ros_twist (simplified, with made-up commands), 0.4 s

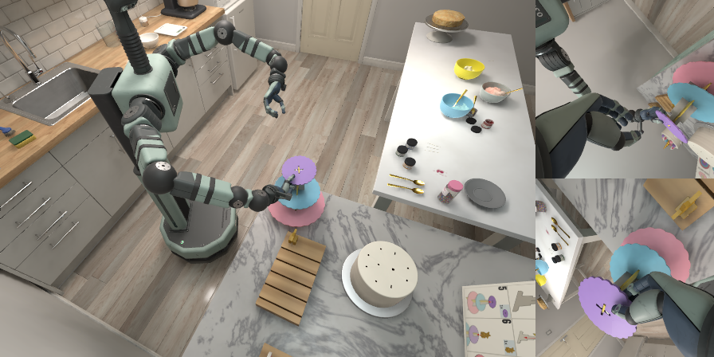R 592 -348 242, 55 82 12, 20 0 -98, 0, tips 13 31 104, 19 43 106, 3 42 104, -11 39 102. L 556 -113 358, 45 -81 -38, 90 40 19, 19, tips 13 -23 105, 18 -55 105, 4 -55 105, -11 -56 102. Base. Camera 502 -957 1024, 0 62 -79, 100 -4 -3

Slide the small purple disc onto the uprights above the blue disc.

right_twist: {linear: {x: -0.008, y: -0.004, z: 0.000}, angular: {x: -0.13, y: 0.15, z: -0.02}}
right_gripper: {position: 0.000}
right_thumb: {thumb_x: 0.000, thumb_y: 0.000, thumb_z: 0.000}
right_index: {index_x: 0.000, index_y: 0.000, index_z: 0.000}
right_middle: {middle_x: 0.000, middle_y: 0.000, middle_z: 0.000}
right_ring: {ring_x: 0.000, ring_y: 0.000, ring_z: 0.000}
left_twist: {linear: {x: 0.000, y: 0.000, z: 0.000}, angular: {x: 0.00, y: 0.00, z: 0.00}}
left_gripper: {position: 0.020}
left_thumb: {thumb_x: 0.000, thumb_y: 0.000, thumb_z: 0.000}
left_index: {index_x: 0.000, index_y: 0.000, index_z: 0.000}
left_middle: {middle_x: 0.000, middle_y: 0.000, middle_z: 0.000}
left_ring: {ring_x: 0.000, ring_y: 0.000, ring_z: 0.000}
cmd_vel: {linear: {x: 0.000, y: 0.000}, angular: {z: 0.000}}
